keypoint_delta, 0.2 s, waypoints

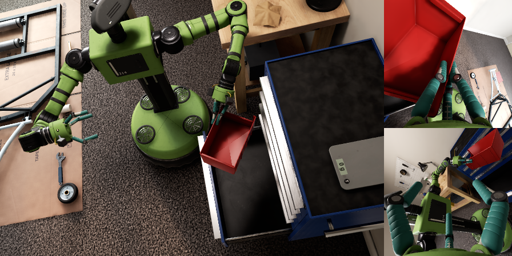R -548 1053 522, 92 17 36, 28 39 -88, 102. L -119 1281 588, -36 53 -77, -63 -74 -21, 7. Camera 2238, -15 90 40, 99 17 0

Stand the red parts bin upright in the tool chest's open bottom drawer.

R500500500 L499563495507505500498495497
